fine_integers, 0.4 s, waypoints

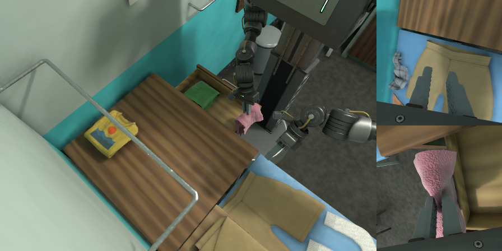R 258 12 828, 13 37 -92, 3 -93 -37, 9. L 447 228 999, 64 -12 -76, -76 -2 -64, 22. Base. Camera 881 259 1882, -32 -33 -89, -70 71 -2
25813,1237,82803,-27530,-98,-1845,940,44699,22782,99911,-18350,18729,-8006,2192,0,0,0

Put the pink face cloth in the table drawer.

26350,-11767,73188,-26156,50,-1716,538,44734,22801,99891,-18340,18741,-8013,2192,1,0,-1
